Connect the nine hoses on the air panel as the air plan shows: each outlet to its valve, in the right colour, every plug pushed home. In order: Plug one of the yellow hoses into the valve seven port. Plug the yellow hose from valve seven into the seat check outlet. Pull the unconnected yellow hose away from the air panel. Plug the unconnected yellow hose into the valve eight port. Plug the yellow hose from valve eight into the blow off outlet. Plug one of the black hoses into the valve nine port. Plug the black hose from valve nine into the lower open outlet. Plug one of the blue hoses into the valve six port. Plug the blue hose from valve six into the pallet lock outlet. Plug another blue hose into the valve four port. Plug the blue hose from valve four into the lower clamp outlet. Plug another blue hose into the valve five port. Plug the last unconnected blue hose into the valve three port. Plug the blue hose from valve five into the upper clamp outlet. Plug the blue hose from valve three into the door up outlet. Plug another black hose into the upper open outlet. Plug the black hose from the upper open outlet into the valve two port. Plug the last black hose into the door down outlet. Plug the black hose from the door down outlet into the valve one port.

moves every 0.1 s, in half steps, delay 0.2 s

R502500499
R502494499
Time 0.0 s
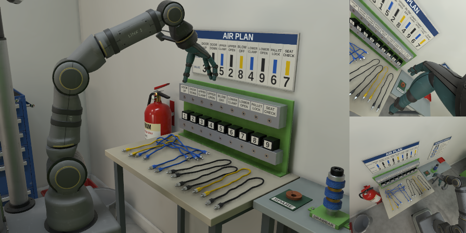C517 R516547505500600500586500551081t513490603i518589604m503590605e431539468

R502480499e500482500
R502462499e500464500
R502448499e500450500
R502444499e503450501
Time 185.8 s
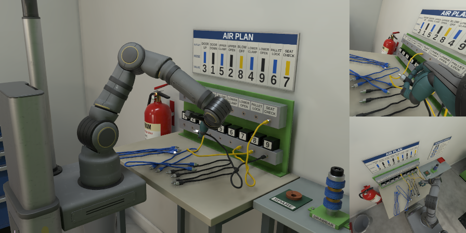C517 R521601532471589536530473591000t515533589i515551591m505537553e466534520

R530474535512576493500
R530482535504580498500
R531490537497580503500
R531494537490580508500
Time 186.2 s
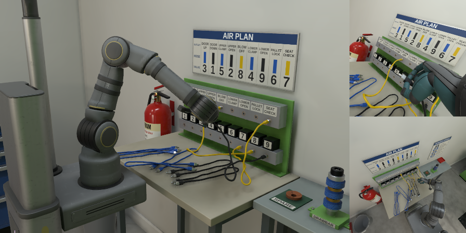C517 R528593539494582556559457569000t515533589i515551591m505537553e452527512

R533494538488580512500
R533496538487580516500
R531502537488576522500e494492552
R531508537490574528500
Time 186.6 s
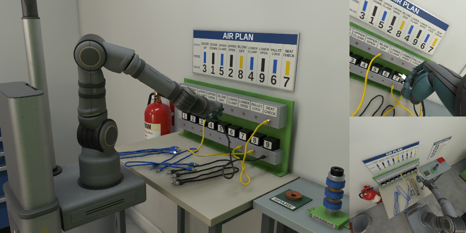C517 R534591546518584551586462533000t515533588i515551591m505537553e439526491

R534510540495574530500
R541508541500574530500
R543510541503574529500
R542514543505572526500
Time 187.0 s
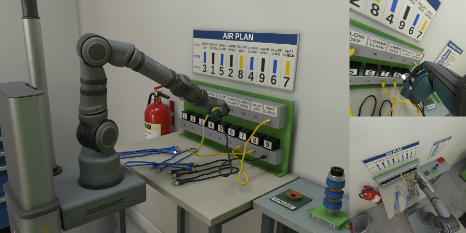C517 R540592552524590536597478490000t515533588i515551591m505537553e440525502

R543516545507572521500
R545518544507570517500
R546518543506564508500
R543518541503548503500
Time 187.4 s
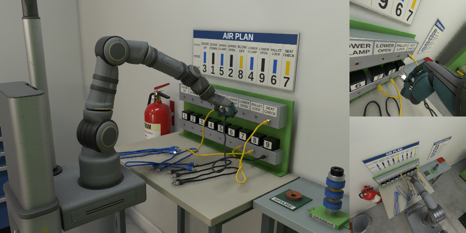C517 R548594559523593528585495447000t515533588i515551591m505537553e451528518

R539516536500526500500
R530512524500510500500
hold
R507502501
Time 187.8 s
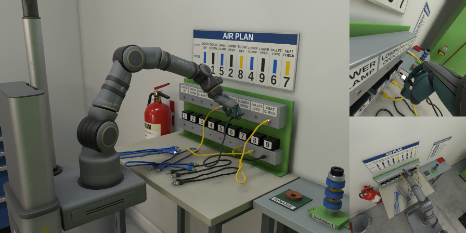C517 R556598567527593523563500423000t515533588i515551591m505537553e461537532

hold
hold
R502498499
hold
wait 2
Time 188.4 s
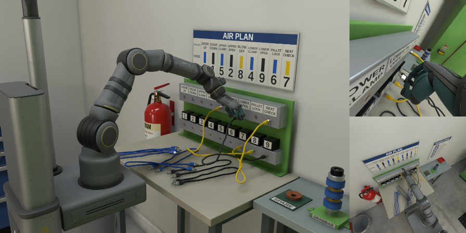C517 R558599568528593523563500422000t514533588i515551591m505537553e463539534

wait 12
R503498503
R506498508
R508498510
R508498510
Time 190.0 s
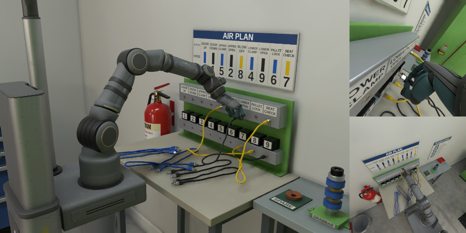C517 R558599569528593523563500422000t514533588i515552591m505537553e463539534

R508498508
R507498506
R509498505
R509498505
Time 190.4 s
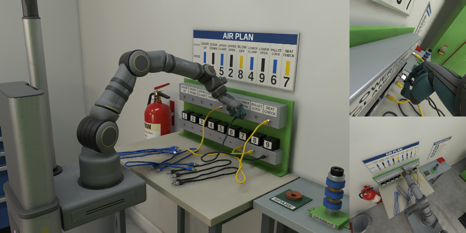C517 R560598570528593523563500422000t514533588i515552591m505537553e464540535

Ri506477483m500501499
R505498502
R503496503503500497500
R502492504504500494500
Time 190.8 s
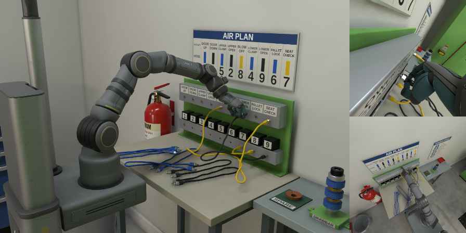C517 R561598571528593523563500422000t514533588i515551591m505538553e465541536

R501492502504500494500
hold
hold
hold
